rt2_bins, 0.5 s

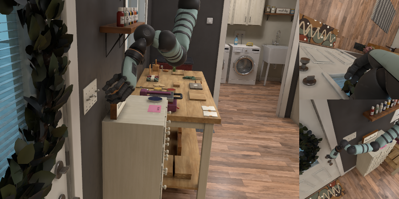R 652 -274 1315, 14 -80 -58, 69 50 -53, 40, tips 15 20 124, 23 74 125, 5 75 125, -13 75 122, -34 75 109. Base. Camera 1561 -72 1599, -95 -7 -31, -8 100 4

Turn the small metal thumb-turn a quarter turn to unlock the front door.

0 128 128 88 128 128 128 149 128 128 128 128 128 128 128 128 128 128 128 128 128 128 128 128 128 128
